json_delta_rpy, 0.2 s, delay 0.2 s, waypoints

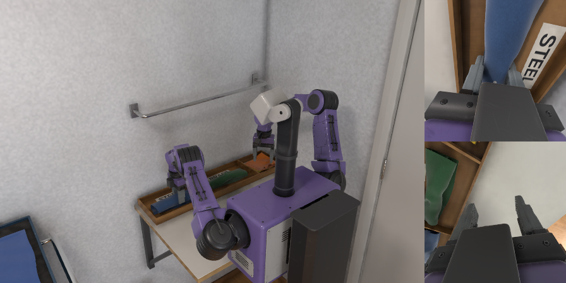R 499 -326 152, 0 0 -100, -76 -65 0, 66. L 610 78 39, 0 0 -100, 100 1 0, 39. Base. Camera -599 695 1001, 74 -50 -45, -57 -82 -3

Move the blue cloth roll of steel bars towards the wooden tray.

{"right": {"position": {"x": -0.8, "y": 0.1, "z": 0.1}, "rotation": {"roll": -0.2, "pitch": -0.1, "yaw": -0.4}}, "left": {"position": {"x": -20.0, "y": 0.6, "z": 1.2}, "rotation": {"roll": 0.0, "pitch": 0.2, "yaw": 0.0}, "grip": 0.31}, "base": {"forward": 1.0, "left": 0.0, "turn_left": 0.0}}
